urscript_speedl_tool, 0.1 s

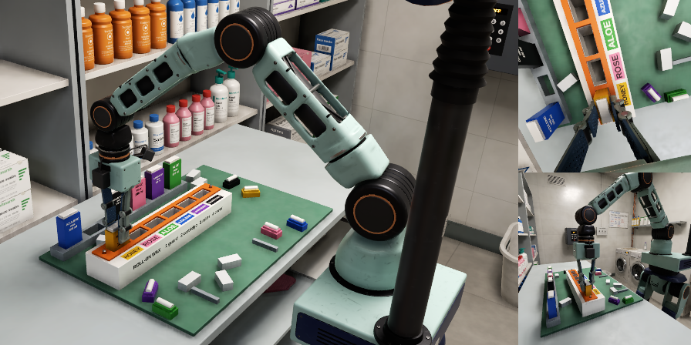R -268 733 1167, -1 100 1, 85 1 -53, 24. Base. Camera 847, 3 44 90, 100 -6 0

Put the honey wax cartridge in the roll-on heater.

speedl(in_tool([0.002, -0.001, -0.030, 0.00, 0.00, 0.00]), a=5)
rq_move(255)
set_base([0.000, 0.000, 0.00])
